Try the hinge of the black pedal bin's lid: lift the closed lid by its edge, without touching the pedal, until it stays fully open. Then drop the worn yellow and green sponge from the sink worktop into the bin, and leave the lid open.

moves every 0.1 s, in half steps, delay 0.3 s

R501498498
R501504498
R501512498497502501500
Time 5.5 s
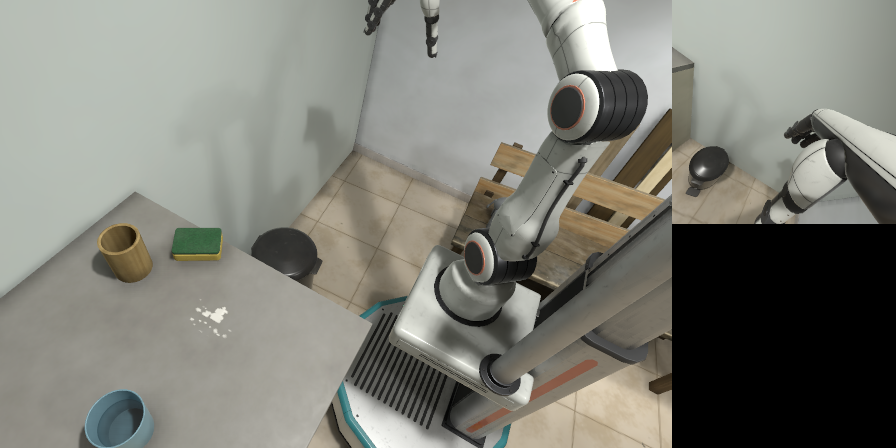C552 R557616482500600500413500549136t521485675i530648677m506649678r482650673l460647646e609580373

R499526497492504504500
R499540496488506505500
R499562496484508505500
R499578496481512507500
R498592493479514508500
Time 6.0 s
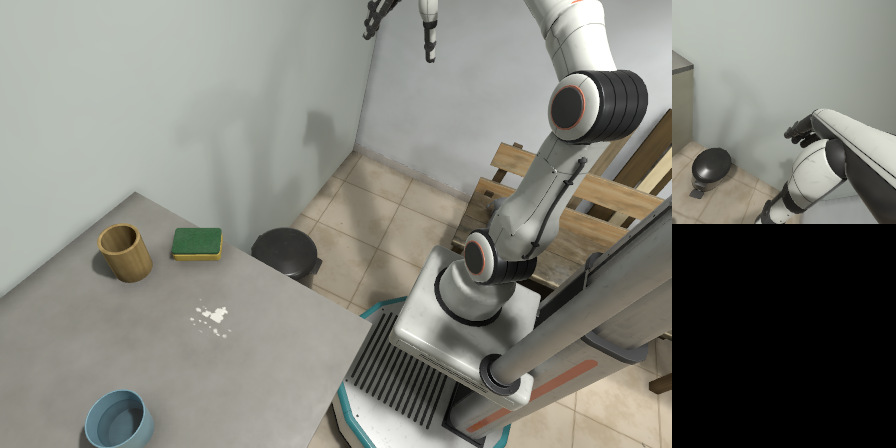C552 R557620481498600496414500551136t521484675i530648677m506649678r482650673l460647646e609580373

R499600491476514509500
R499604491476516509500
R497604489476516509500
R498604487476516509500
R498602487479518508500
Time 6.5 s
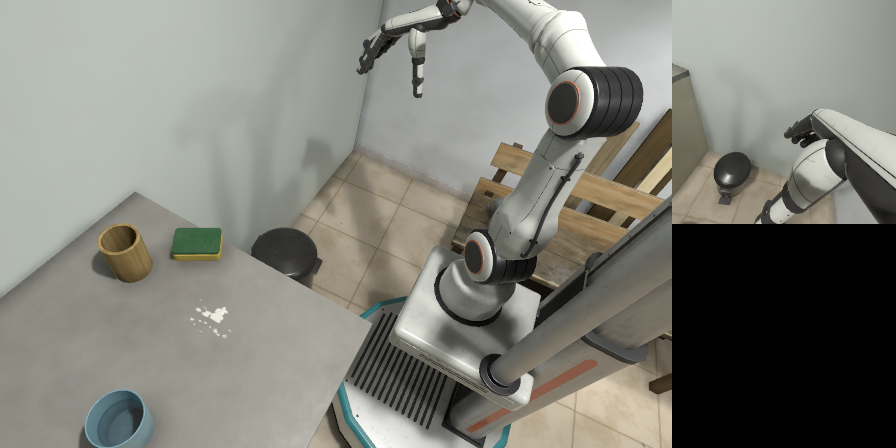C552 R556644479490597477420506560136t521484675i530648677m506649678r482650673l460647646e609580375

R498604487479518508500
R497606484477518507500
R499606483477520506500
R498604479479520506500
R498602479479520506500
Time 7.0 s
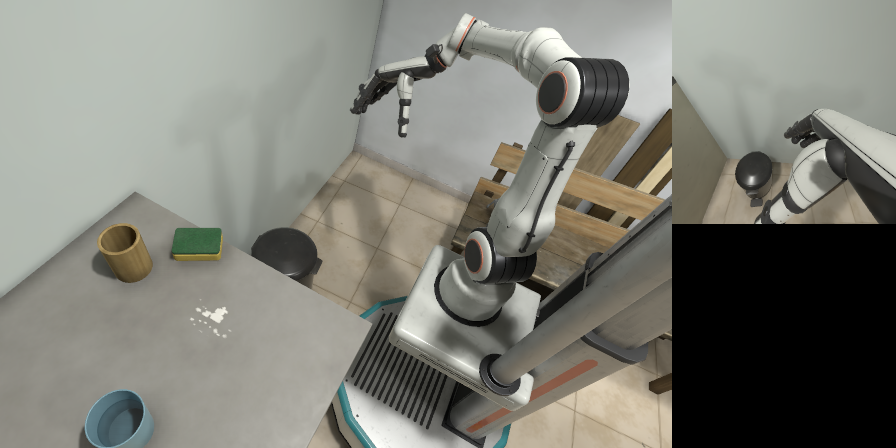C552 R554673475476588458430515570136t521484675i530649677m506649678r482650673l460647646e608581383

R499604477477522506500
R499604477477522506500
R498602474480522504500
R498604472478524504500
R499604470478524504500
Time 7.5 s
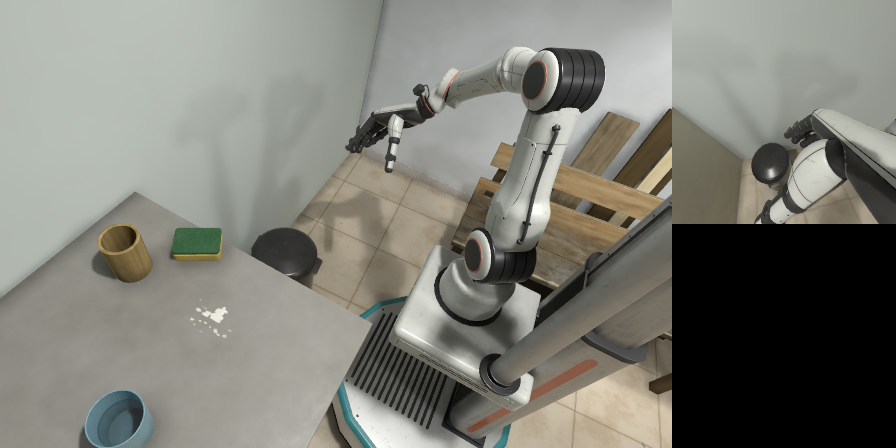C552 R552701468462574445443528577136t521484675i530649677m506649678r482650673l460647646e607585396

R499604470478524504500
R499602468479524502500
R500604466477526501500
R500602466477526499500
R498600466479526500500
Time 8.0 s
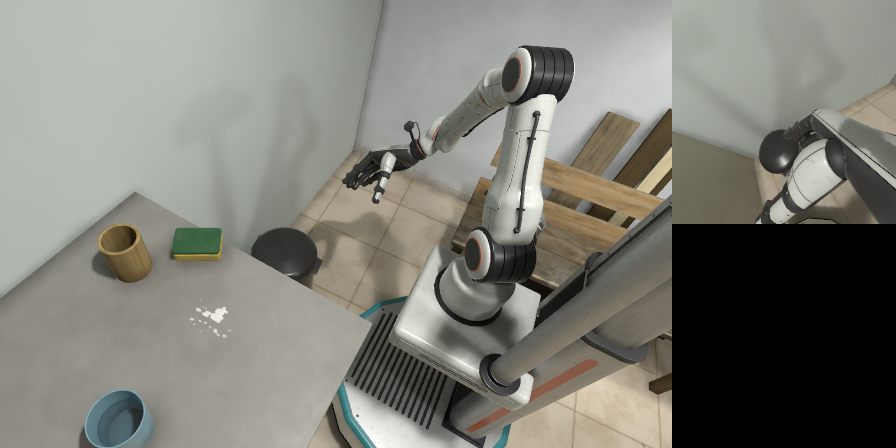C552 R551729461446558439458544579136t521484675i530649677m506649678r482650673l460647646e607593414

R497600463480526498500
R497602461478526497500
R495600461478526497500
R493598462478526495500
R492598460479526493500
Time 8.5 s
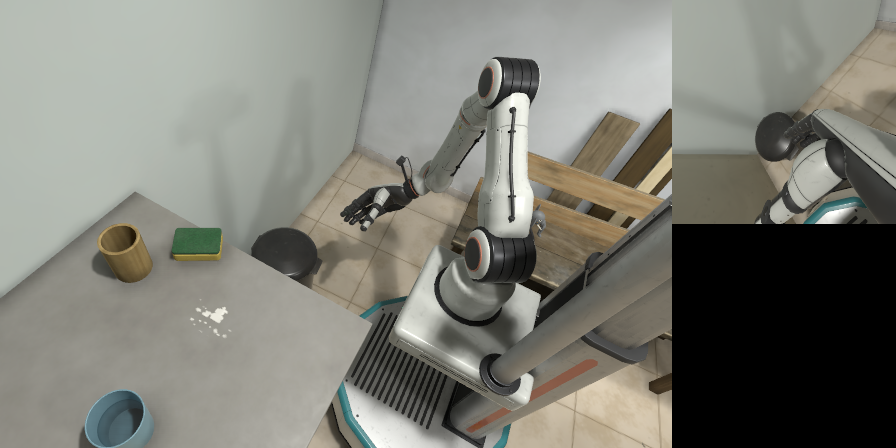C552 R549757451431544442476562575136t521484675i530649677m506649678r482650673l460647646e606610433

R492600458481526494500
R490596459481526494500
R487594460481526494500
R488586465485524495500
R491574468487520494500
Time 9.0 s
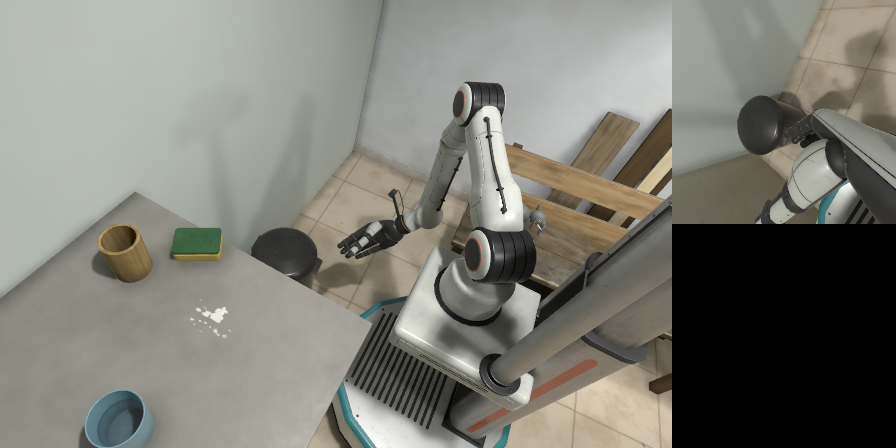C552 R547784441419533451494578563136t521484675i530649677m506649678r482650673l460647646e604634447

R491560474489516495500
R494542486495512496500
R497526489497508497500
R497512495
R499504497501502498500
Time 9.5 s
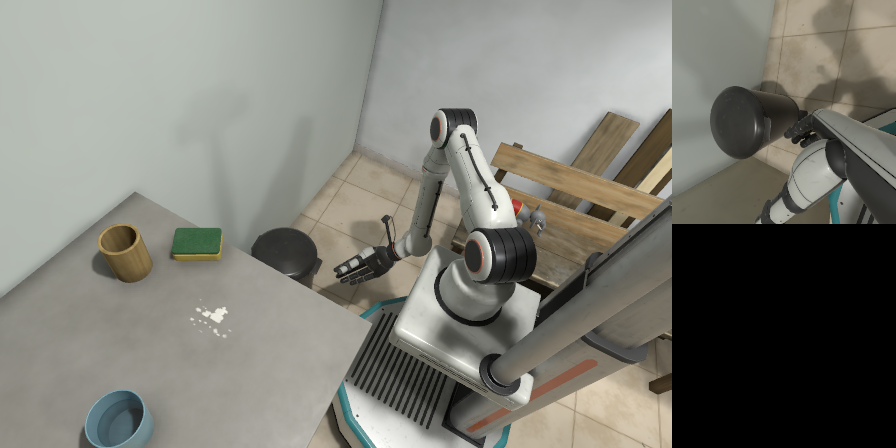C552 R543805433412529462506586551136t521484675i530649677m506649678r482650673l460647646e598657453

hold
hold
hold
R494504500
R486510504
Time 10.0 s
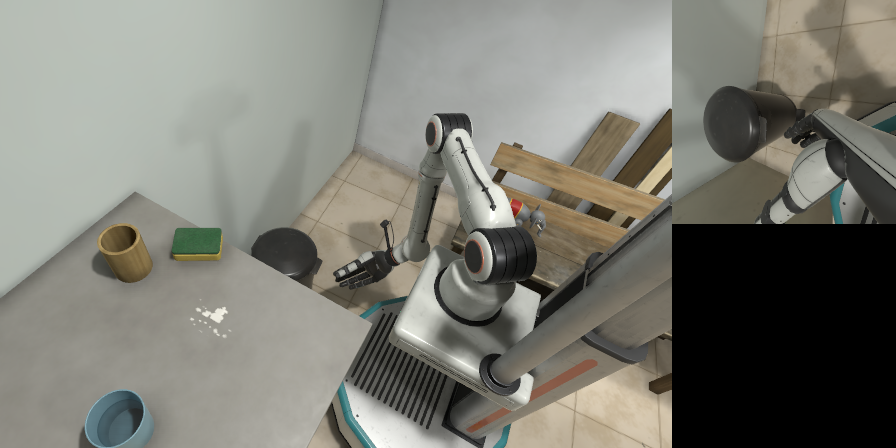C552 R543807432411530465509586550136t521484675i530649677m506649678r482650673l460647646e596661453

R475516507
R464522510
R454526515
R448524518
R453516517
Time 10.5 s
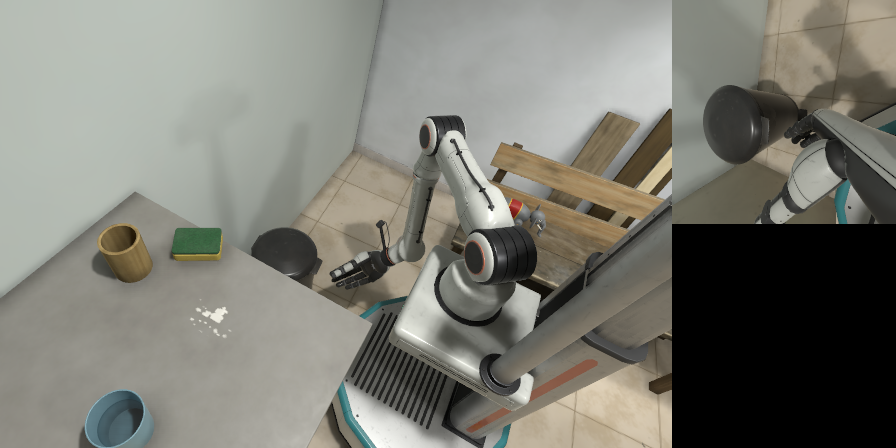C552 R539810433411529464508586550136t521484675i530649677m506649678r482650673l460647646e592662453

R460508513
R472498510
R481490509
R490482505
R496476501
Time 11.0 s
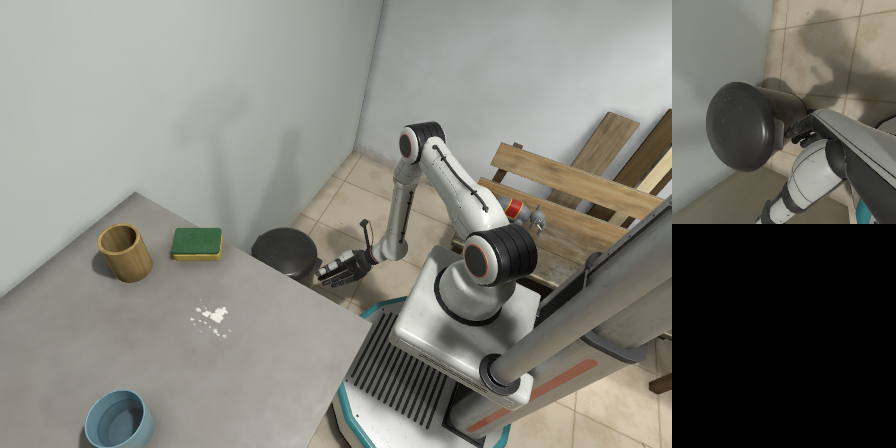C552 R526815437411529464508586550136t521484675i530649677m506649678r482650673l460647646e580667449

R497470501
R500466500
R500458500501500503500
R497446501501500504500i502499501
R490430505501498504500
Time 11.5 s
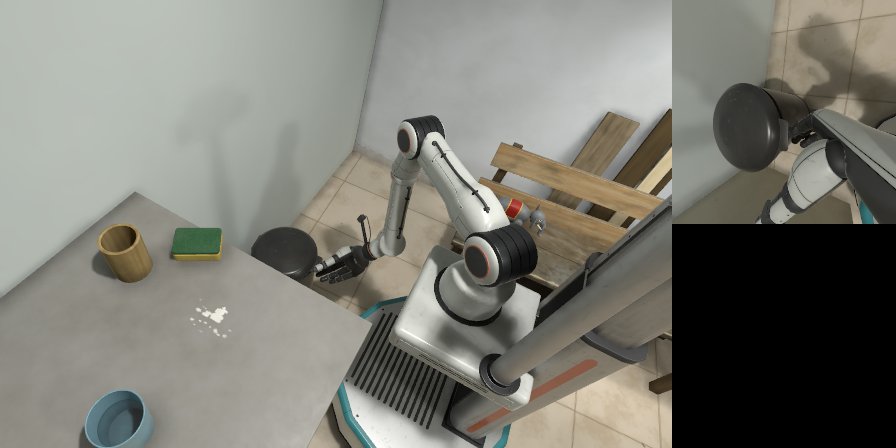C552 R525810438411530465510586550136t521484675i529649677m506649678r482650673l460647646e577662448

R483420507501498504500
R476412509502498507500
R470412509
R465414512500500506500
R460414515500500506500
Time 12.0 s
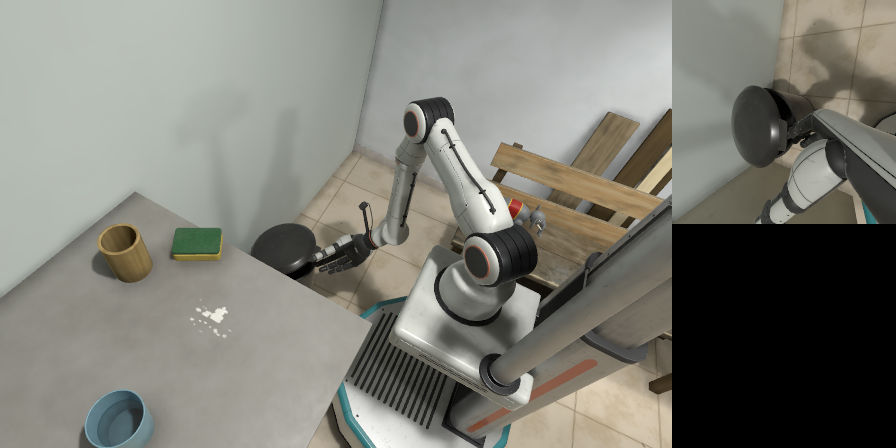C552 R522792440411528465508586550136t521484675i530648677m506649678r482650673l460647646e577646445

R455418517501498509500
R448422519i500501500
R443428522502500507500
R438434525502500507500
R433440527502498507500
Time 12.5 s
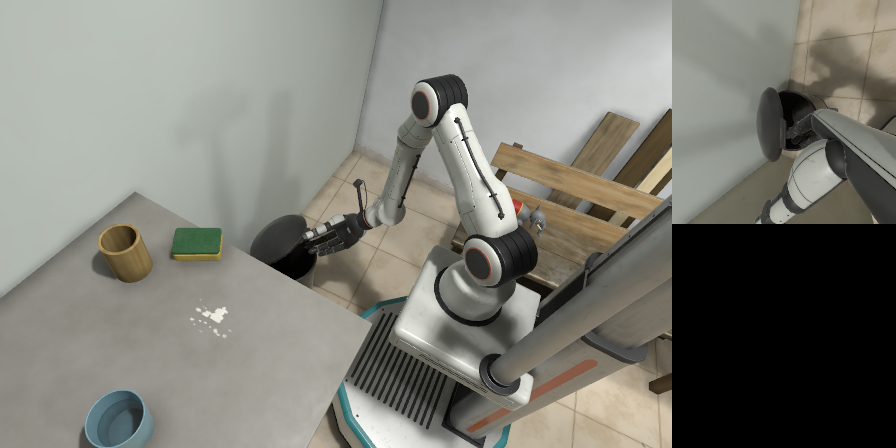C552 R511769444409525466504586551136t521484675i530648677m506649678r482650673l460647646e575626435

R428446528500498506500
R424454529500500506500
R423460531502500507500
R428468528
R435476526501500504500
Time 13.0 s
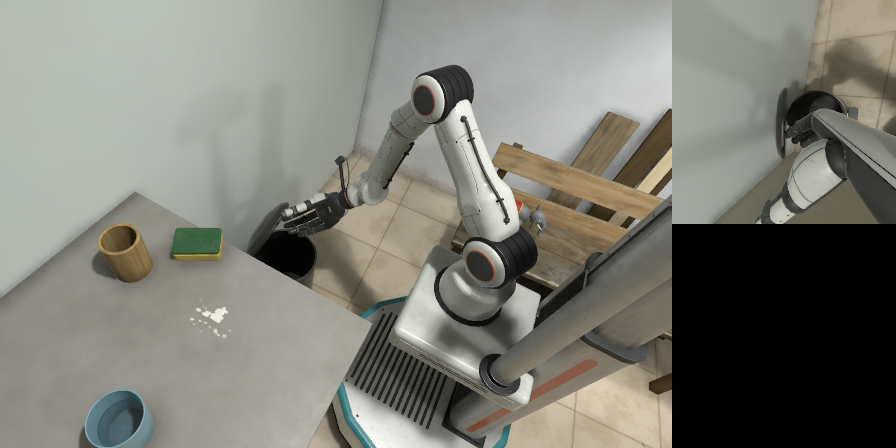C552 R493753451408521466501586551136t521484675i530649677m506649678r482650673l460647646e571615425

R445484521501502504500i500499500
R450488520
R459494517501500503500
R464496514501500503500
R469496511
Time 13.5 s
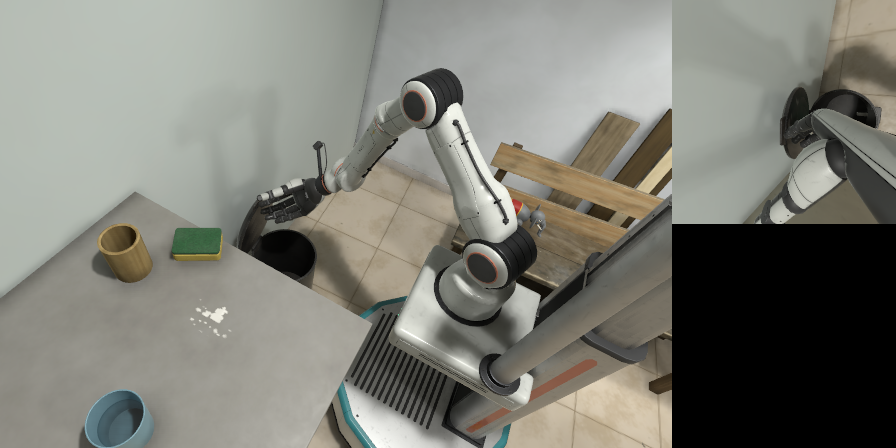C552 R474746458408517466497586552136t521484675i530648677m506649678r482650673l460647646e566616422

R474498509501502503500
R481498507
R486498506
R491496503
hold
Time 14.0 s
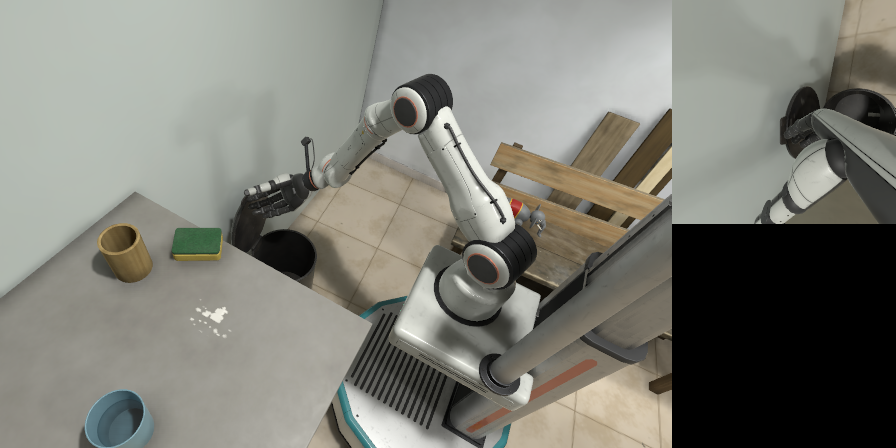C552 R465746462407516466495585552136t521484675i530648677m506649678r482650673l460647646e562620422

hold
R503492497t500502501i502493502m500497500r500497500l500498501
R510486495501498503500t500508501i502488501m500492500r500492500l500494503
R520474489501496503500t500512501i502484501m500488500r500488500l500492504
R527464481502492501500t500513501i500489500m500488500r500488500
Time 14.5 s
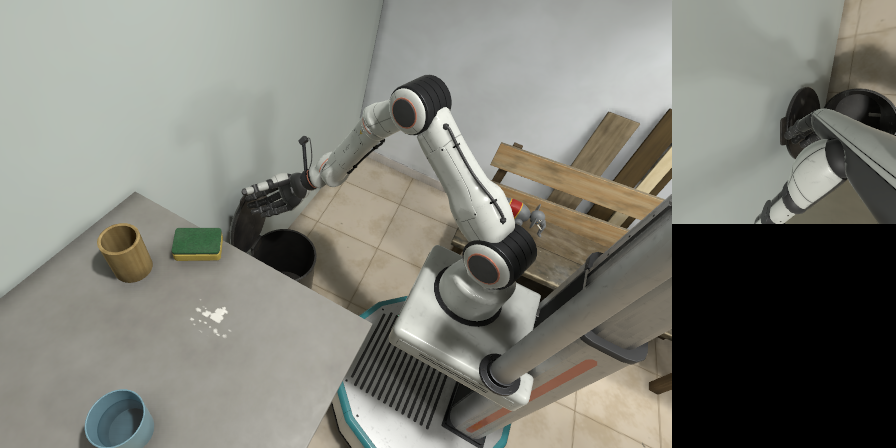C552 R464745462407517467497585552136t521484675i528647677m506649678r482650673l460647646e561620422

R526448470503486497500i500490500m500488500r500488500
R521434460502478492500i500495500m500488500r500488500l501496502
R511428457505474489500i500496500m500495500r500495500
R500430458508472488500t500501498m500496500r500496500l500495502
R491432462508470488500t500507499m500498500l500492503
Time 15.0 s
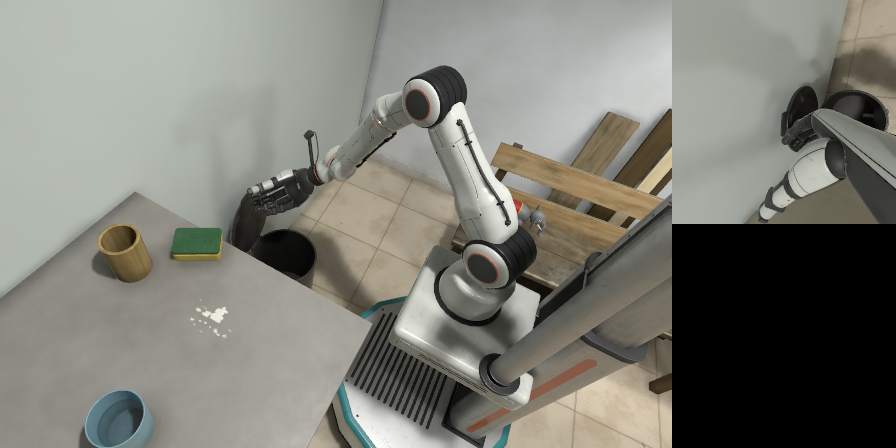C552 R469736457410519460494585553108t522501679i530627678m506632678r482632673l460639650e566612419

R488436465510470486500t500507501i500495500m500496500
R485436466513472485500t499500500i500499500m500499500
R483436466513474485500t500502500
R478432462514474483500t500512500i500496500m500497500
R478432457514474483500t500499500i500501500m500501500
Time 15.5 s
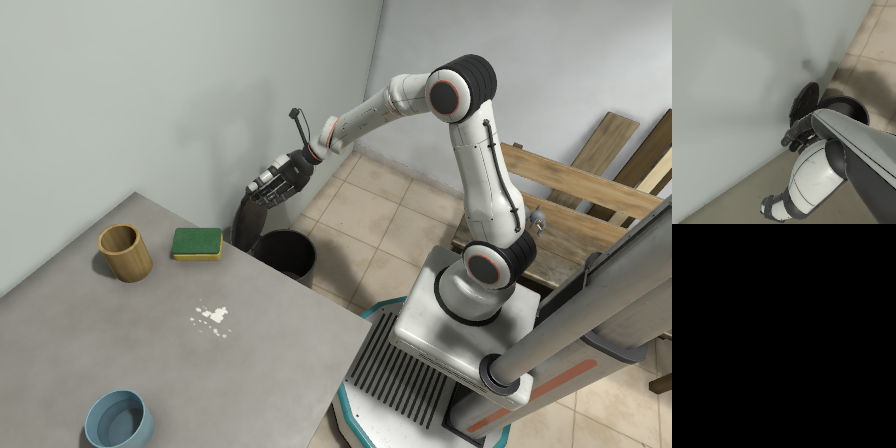C552 R469719445425533443492581558096t522506677i530623678m506625678r482626673l461629654e572600407

R477432453516476482500t500501500i499500500m500499500
R474430448517478480500t500496499i500504500m500502500
R474428442519480481500
R475430438519482479500
R475428433522482477500t500499500
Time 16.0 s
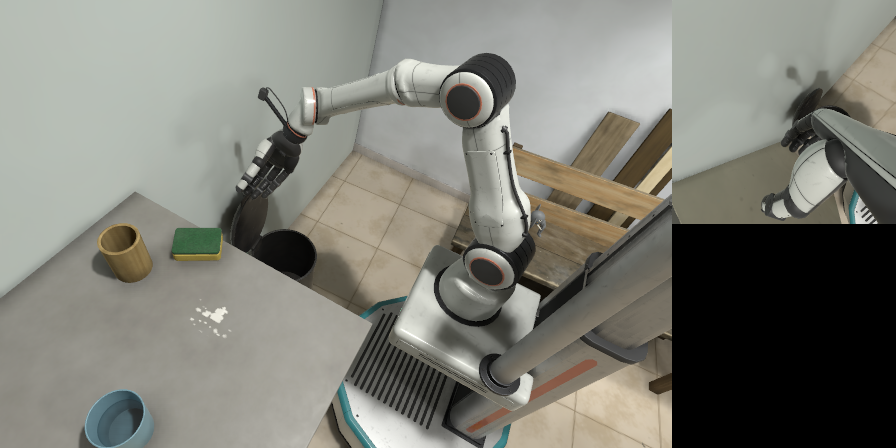C552 R464702434446553435492574567094t521509677i529623678m506624678r482626673l461628654e574593396

R475430433524484478500
R474430427525484479500
R475436425525486479500
R476438423527488481500
R475440419529488482500
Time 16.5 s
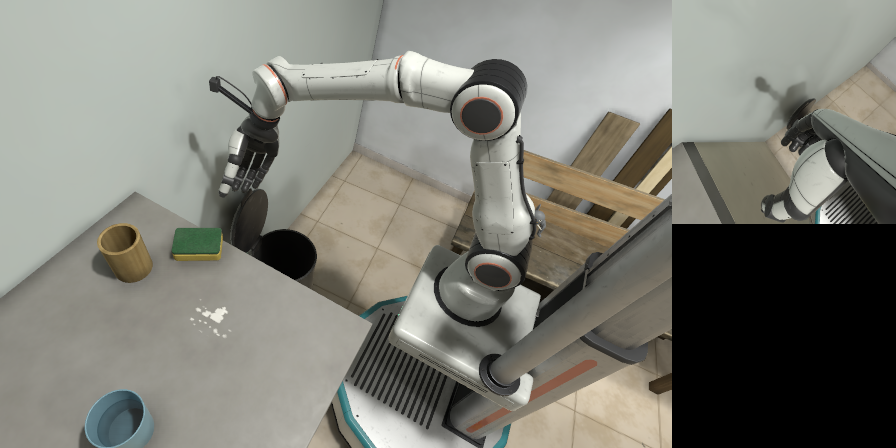C552 R459685417468575442495560580096t521508676i530625678m506625678r482626673l461628654e575589384

R477442418529490482500
R478446416530492484500
R481450412531492487500
R484452411531492489500
R484458416530492491500
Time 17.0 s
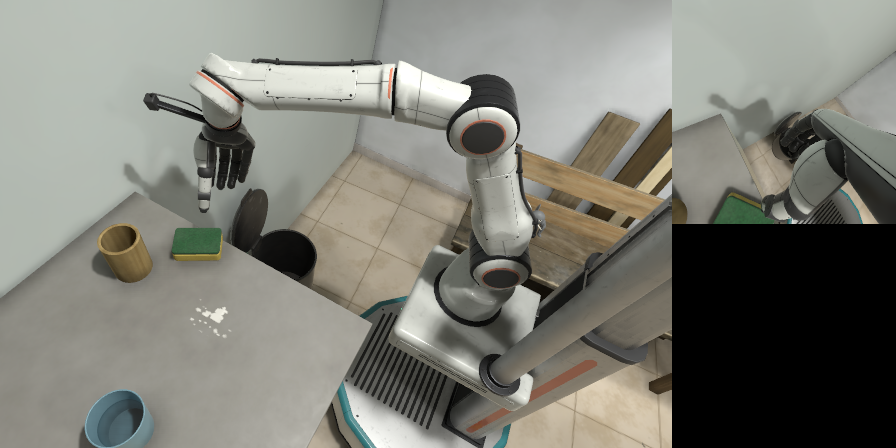C552 R453670397488592463497537593096t521508677i530625678m506625678r482626673l461628654e570589374

R486462422528494492500
R492472437523496494500
R496478451518496497500
R498486466511498497500
R500490481507498498500
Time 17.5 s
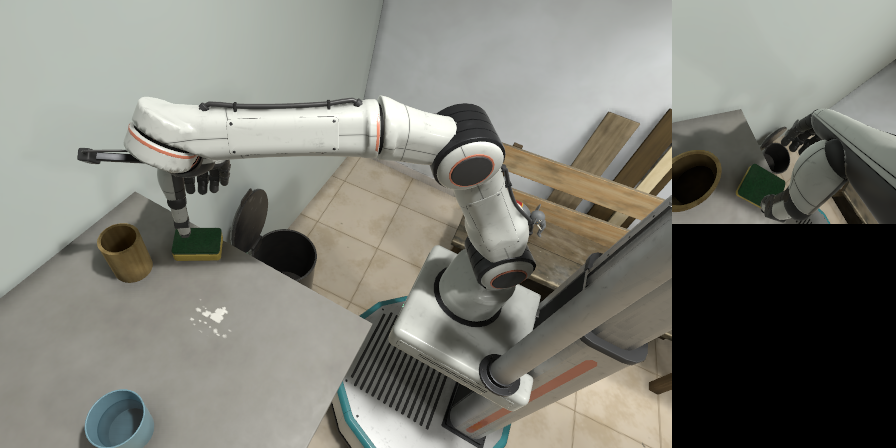C552 R449658376498600491494509599096t521508677i530625678m506625678r482626673l461628654e561594361

R500496492
hold
hold
hold
hold
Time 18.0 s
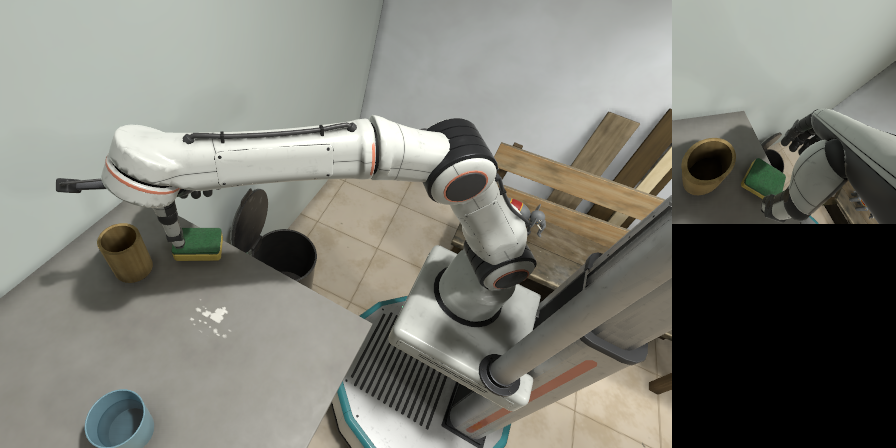C552 R448656370500600500493500600096t521508677i530625678m506625678r482626673l461628654e558597356

hold
R506496502
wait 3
R504506501
R504516501
R504532501
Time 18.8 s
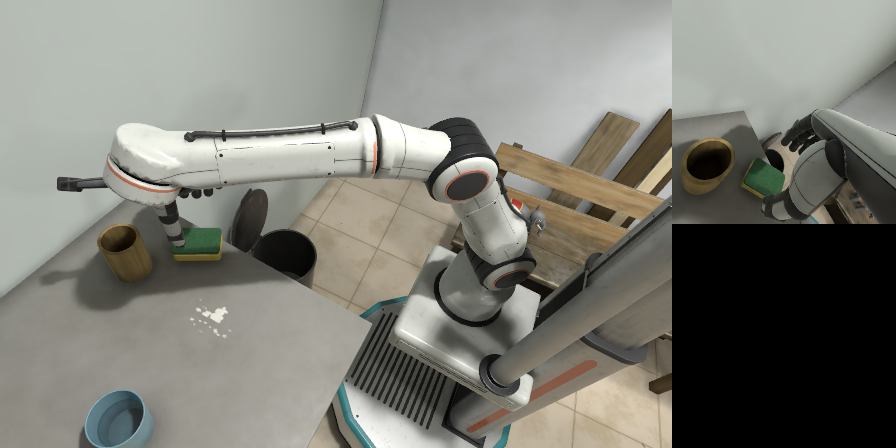C552 R448656370500600500492500600096t521508677i530625678m506625678r482626673l461628654e558597356

R504546501
R506560500
R506564500
R504560499
R504550501
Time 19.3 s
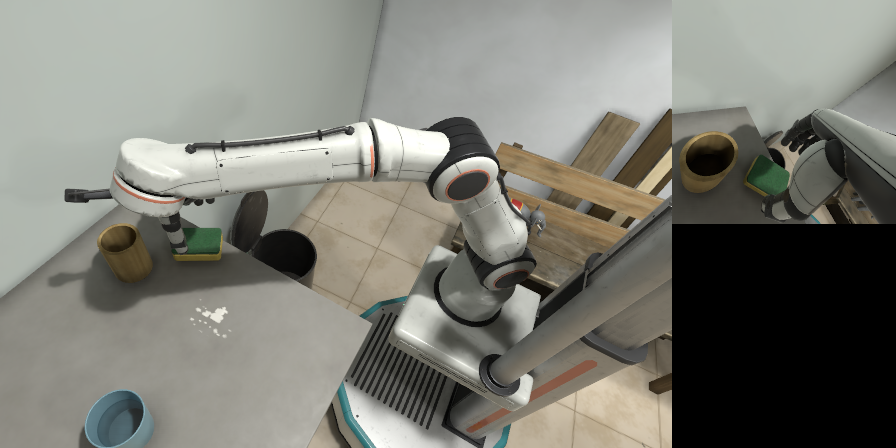C552 R449663370500600500492500600096t521508677i530625678m506625678r482626673l461628654e558597356

R504534501
R504520501
hold
R502500501
hold
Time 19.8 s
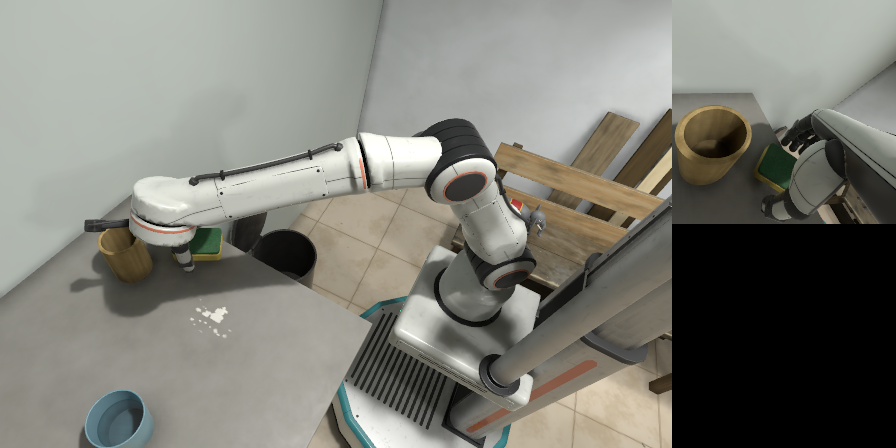C552 R449678370500600500492500600096t521508677i530625678m506625678r482626673l461628654e558597356

hold
Rt500503500i500498500m500497500r500497500l500495501
Rt500509500i500492500m500492500r500492500l500489501
Rt500512500i500488500m500488500r500488500l500487500
Rt500512500i500488500m500488500r500488500l500489500
Rt500510500i500488500m500488500r500488500l500490500
Rt500509500i500488500m500488500r500488500l500495500
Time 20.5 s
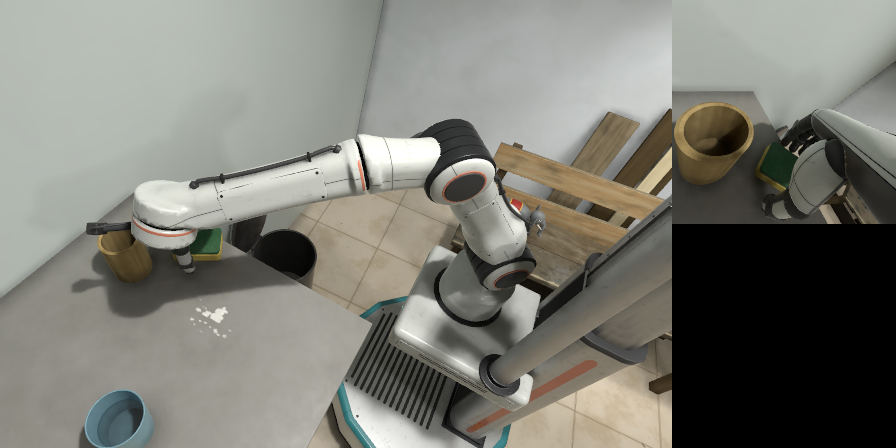C552 R449679370500600500492500600090t521511677i530623678m506622678r482623673l461622655e558597356

Rt500509500i500494500m500495500r500495500l500496500
Rt500508500i500494500m500495500r500495500l500496500
Rt500501500i500497500m500498500r500494500l500493500
Rt500505499i500494499m500496499r500492500l500493500
Rt500510498i500492499m500495499r500493500l500494500
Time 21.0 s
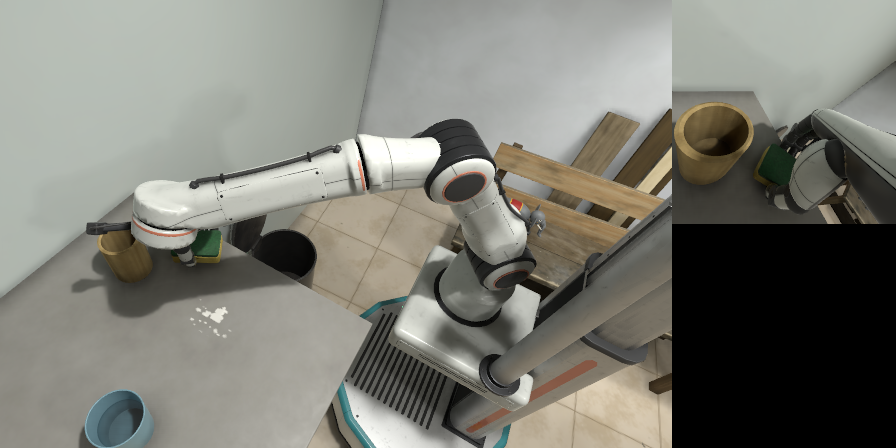C552 R449679370500600500492500600058t521525677i530605678m506604678r482604673l461608655e558597356

Rm500495499
R504496501i500494499
R504490501t500509499i500494499m500496500r500497499l500498500
R502478501t500509499r500497499l500498500
R502460501t500509499r500496500l500498500
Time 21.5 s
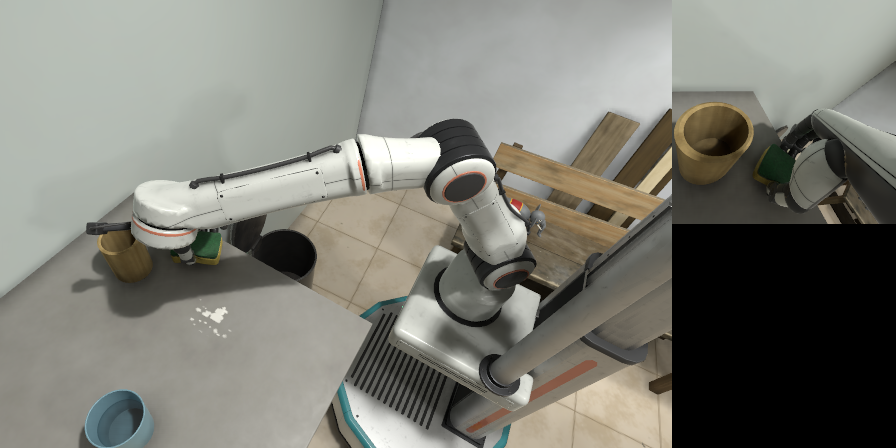C552 R449679370500600500492500600049t522529676i530599678m506600678r482597673l461599655e558597356

R504446501t500508499m500497499r500496500l500498500
R502438501t499505499r500496500l500498500
R502442501t499504500i500497500m500498500
R502456501t499503500i500498500
R502472501t499503500l500499500
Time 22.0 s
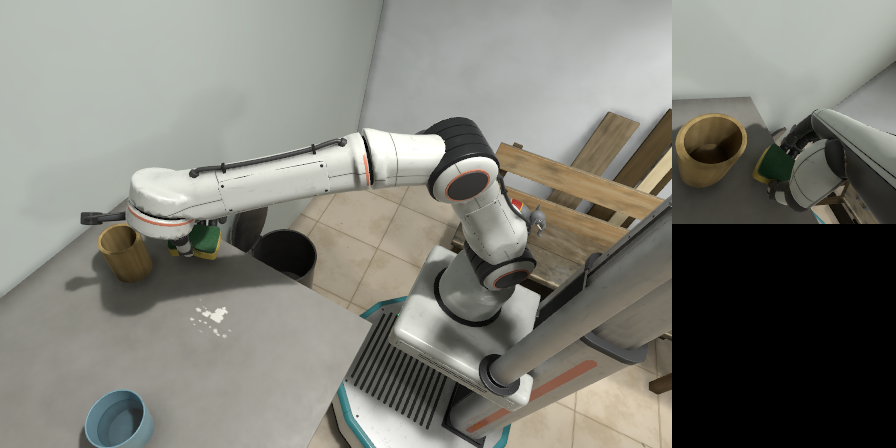C552 R449672370500600500492500600045t522532676i530597678m506598678r482595673l461596655e559596356

R502488501r500497499l500498500
hold
hold
R506498508
R509496519
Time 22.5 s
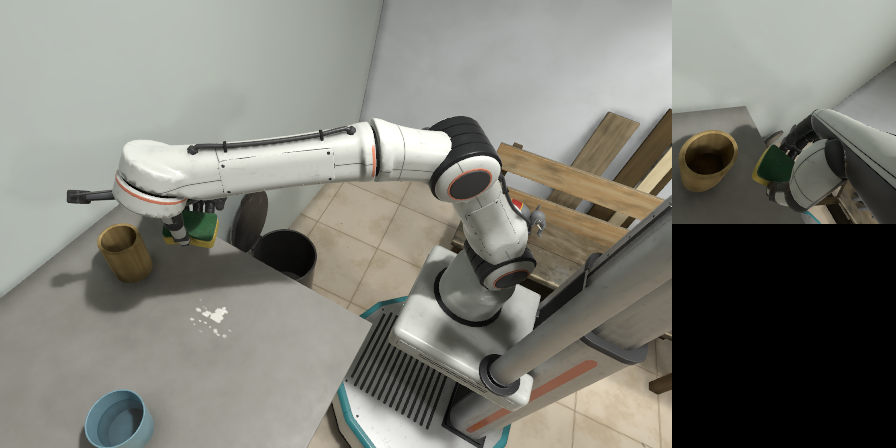C552 R449662370500600500492500600048t522528677i530597678m506597678r482593673l460594655e559596356

R513496533500502500500
R517496547t499504500
R522500563500504500500
R526506577501506498500t499505499
R529516589m500498500r501497500
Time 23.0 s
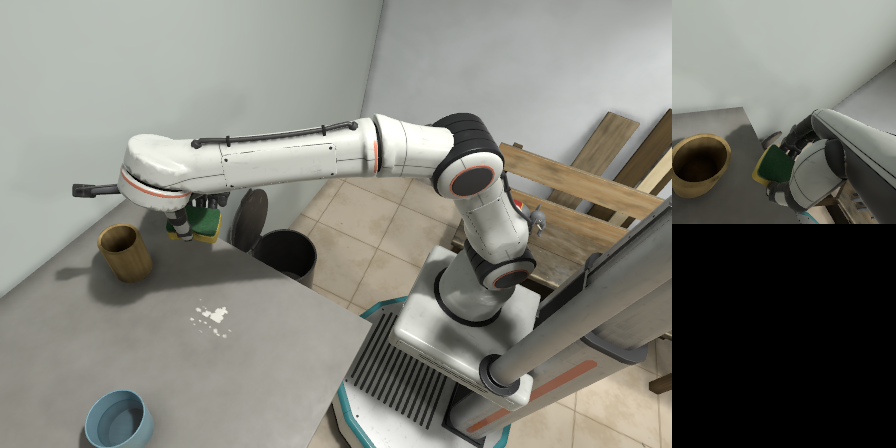C552 R450662374500600500493500600048t522528677i530597678m506597678r482593673l460593655e560595358

R532526592501504498500
R533536590501506498500
R532546587503506497500
R530554580503504497500
R528560578503502497500
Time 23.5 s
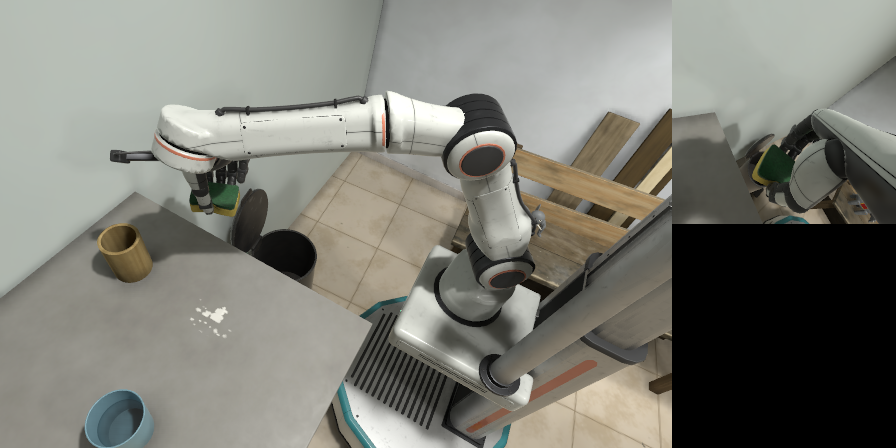C552 R457665395502600499497501600048t522527677i530597678m506596678r482592673l460593655e566591365

R527568573503504497500
R525572567503504497500
R523576560503502497500
R523582555504502495500
R521584553
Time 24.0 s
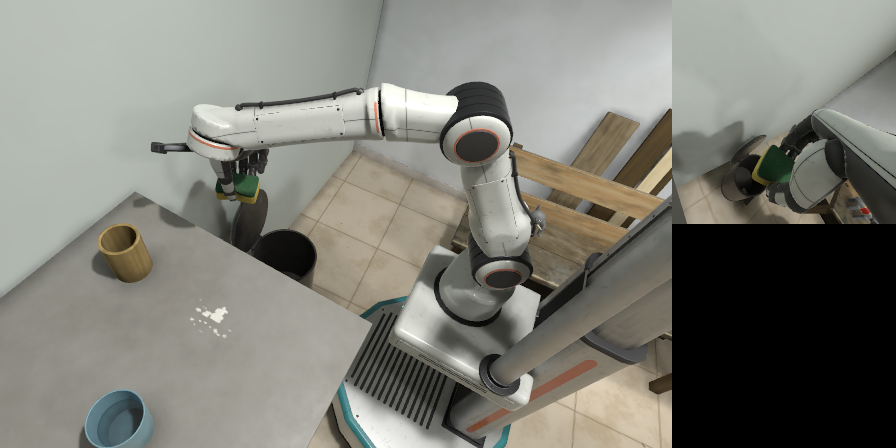C552 R465682418505600500500500600048t522527677i530597678m506596678r482592673l460593655e566591371

R521586548503500497500
R522588544504500495500
R520592542
R519594539501500496500
R520594538501498496500
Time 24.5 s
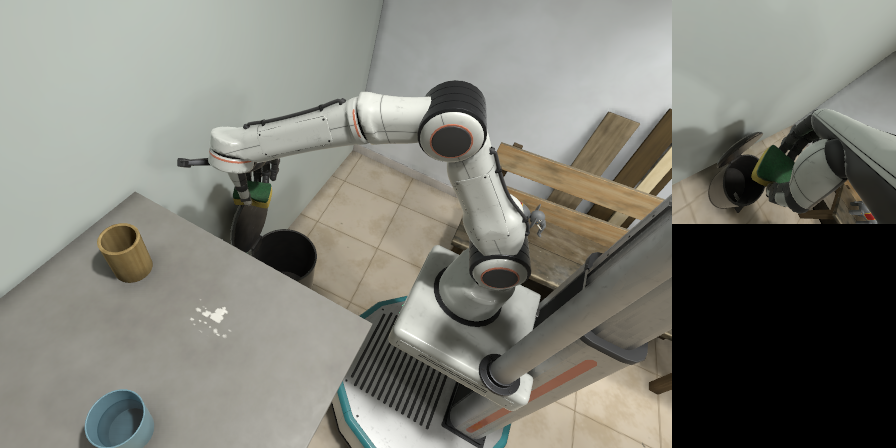C552 R470705433510600501501499600048t522527677i530597678m506596678r482592673l460593655e560596377

R519594533503498497500
R522594532503498497500
R520596529503498497500
R520596529503498497500
R518596529
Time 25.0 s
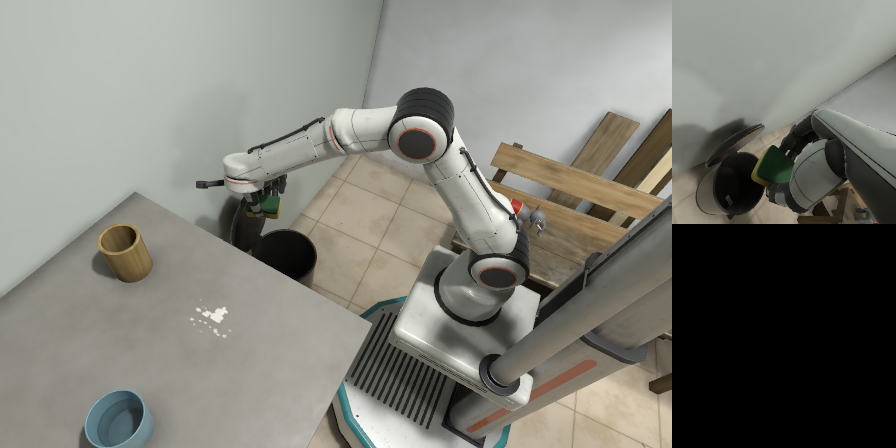C552 R476731444514599502501498600048t522527677i530597678m506596678r482592673l460593655e551605384

R519594527501496498500
R521596525501496498500
R520596525503496499500
R518598522503496499500
R516598522503496499500
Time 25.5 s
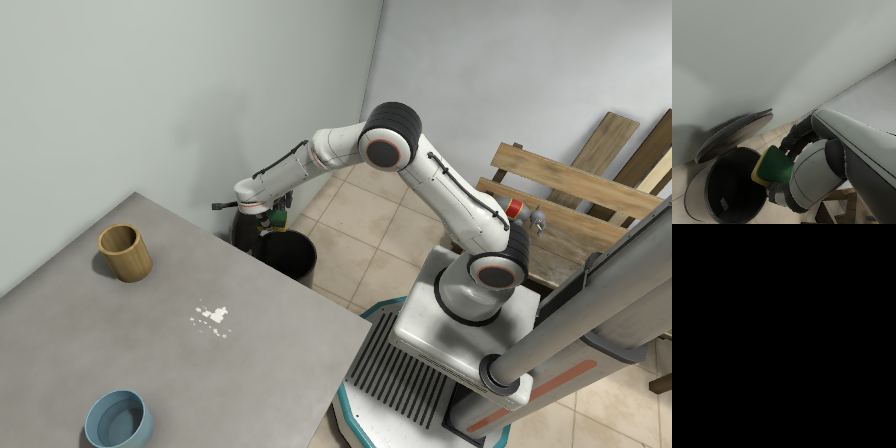C552 R481757452519598503498498600048t522527677i530597678m506596678r482592673l460593655e541618392

R515598519502494501500
R518602516502494501500
R517602514502496501500
R514600510502496501500
R513594506502496501500
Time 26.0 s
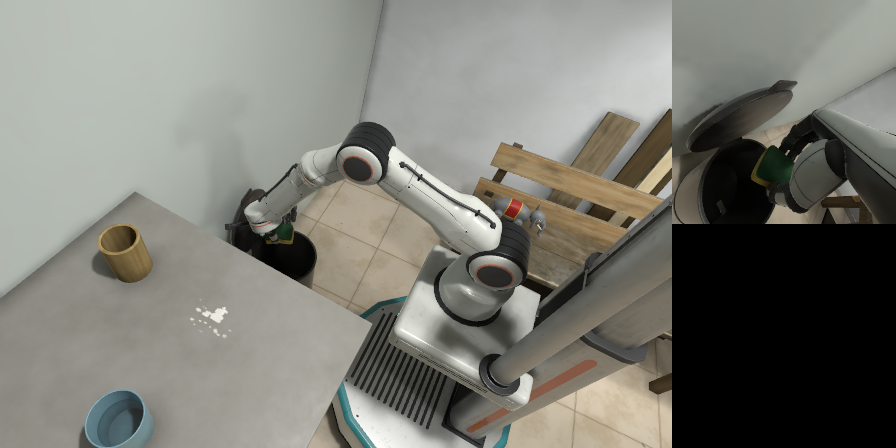C552 R486785459521598504494497600048t522527677i530597678m506596678r482592673l460593655e534636399

R511586504
R508570502501498503500
R506554500
R503536499
R501522498
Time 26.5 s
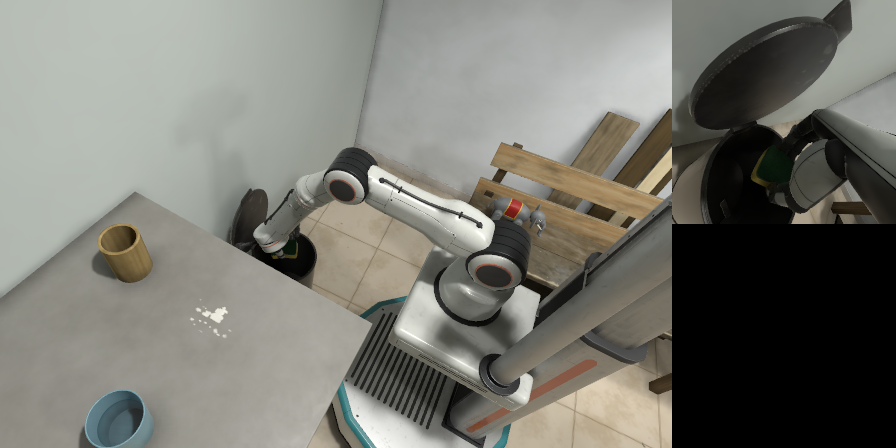C552 R491811461522597504491498600048t522527677i530597678m506596678r482592673l460593655e530658403

R500508500
hold
hold
hold
hold
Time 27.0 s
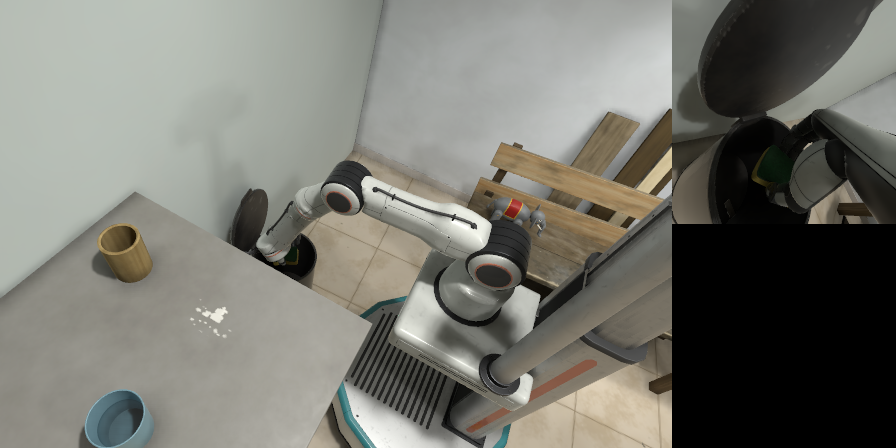C552 R492821461521598505490497600048t522527677i530597678m506596678r482592673l460593655e530666404

hold
R499498497
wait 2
R500498500
hold
Rt500505500i500498500m500499500r500499500
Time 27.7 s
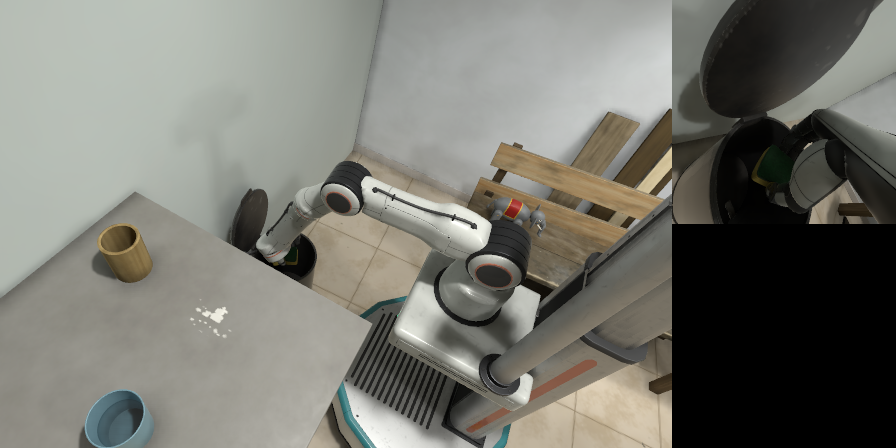C552 R491821461521598505490497599048t522527677i530597678m506596678r482592673l460593655e530666404

R502494501t499494502i500510503m500512502r499512502l499512501
R502490501t499474502i500533503m500535502r500528504l499532499
R500486500t500466499i500547498m500544500r500548500l498543495
R502484501t500466496r501537499l501535492
R504476501i500519496m500521497r501523497l502521491
R503464503r500512497l502510495
R506450506
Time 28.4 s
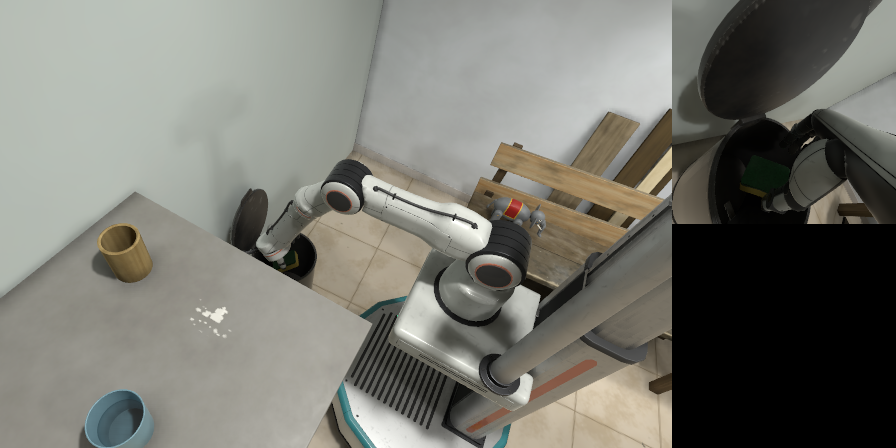C552 R491819461521598505490497599104t521504679i530630681m505629681r482622677l459625655e530665404

R513438506
R521422507
R528412504498500499500r500501500
R536406499
R540406492
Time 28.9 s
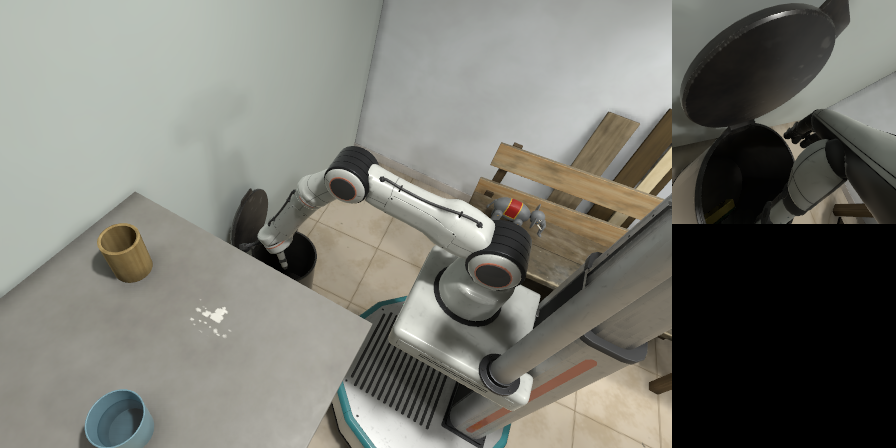C552 R493808462521598505490497599136t521484675i530646678m505649678r482649673l461645647e531654404

R541416481499502497500
R539426476
R532442472
R525458474
R519472481499500496500
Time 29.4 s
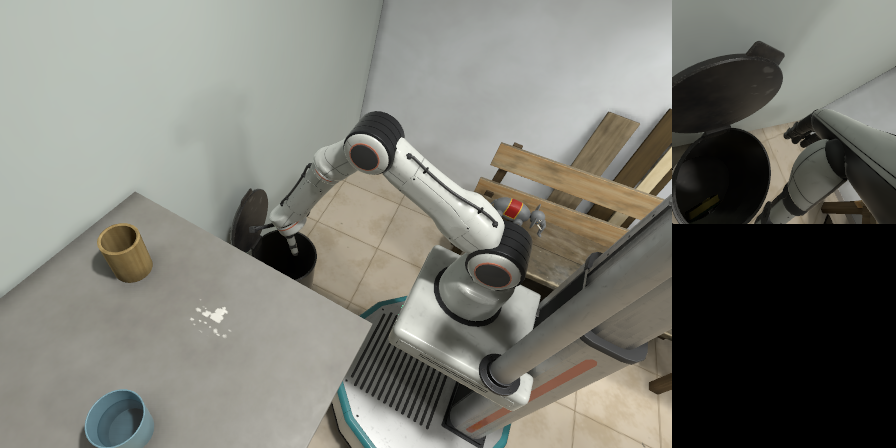C552 R501784461520598505490497599136t521484675i530646678m505649678r482650673l461645647e539629402

R510484488
R504494493
hold
hold
hold
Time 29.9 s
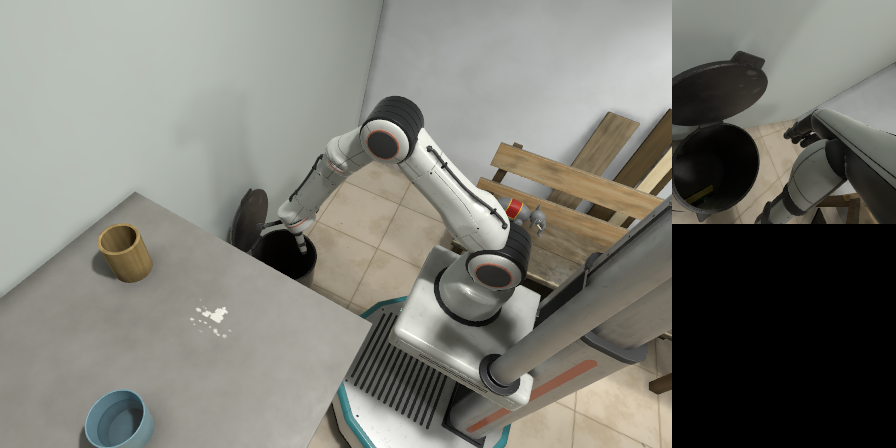C552 R507773455521598505490497599136t521484675i530646678m505649678r482650673l461645647e544618398

hold
hold
hold
hold
hold
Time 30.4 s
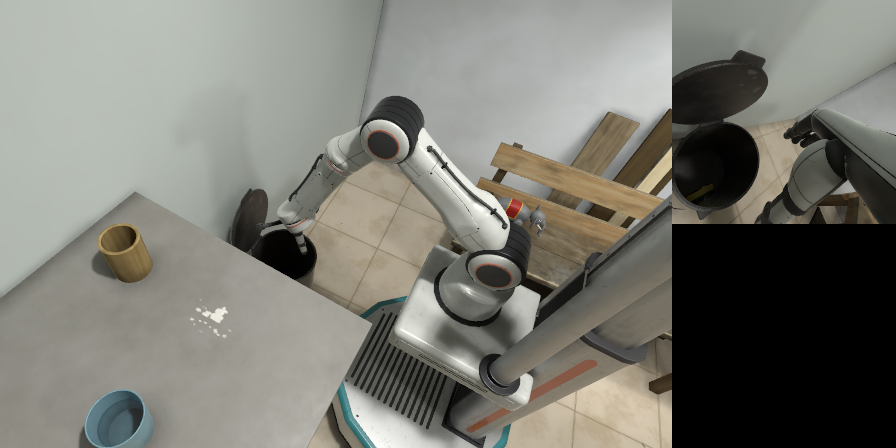C552 R507773455522597505490497600136t521484675i530646678m505649678r482650673l461645647e544618398

hold
hold
hold
hold
hold
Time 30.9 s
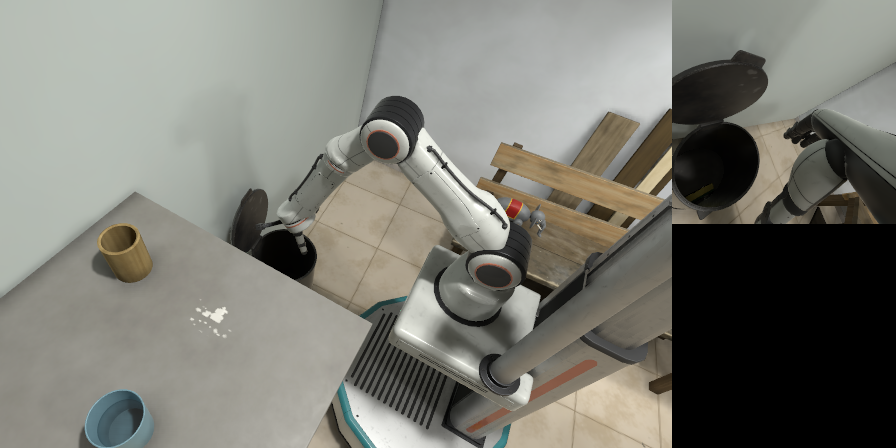C552 R507773455522597505490497600136t521484675i530646678m505649678r482650673l461645647e544618398

done
